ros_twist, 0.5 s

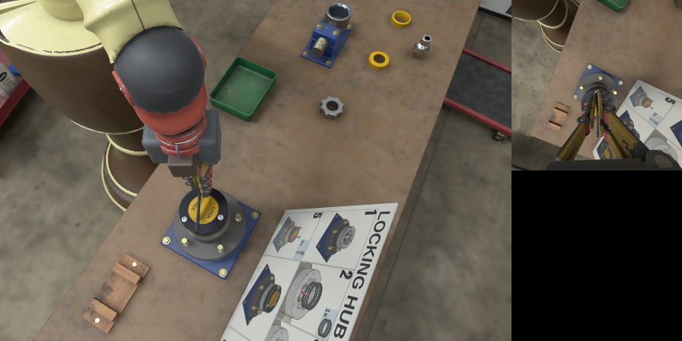R 471 -316 191, 0 -1 -100, 93 37 -1, 4. Camera 629 -487 726, -13 38 -91, 94 35 1

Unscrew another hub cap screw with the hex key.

twist: {linear: {x: -0.012, y: 0.002, z: 0.001}, angular: {x: 0.00, y: -0.02, z: -2.02}}
gripper: {position: 0.000}
